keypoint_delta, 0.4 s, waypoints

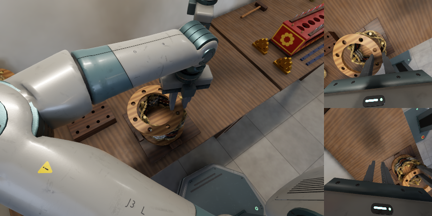R 136 454 490, 0 100 0, -15 0 -99, 22. L 79 512 276, 0 100 0, 98 0 18, 31. Base. Camera 701, 5 89 45, 100 -5 0

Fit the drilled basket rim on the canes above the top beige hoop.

R500500501 L526506518468501492528501504 B500500500
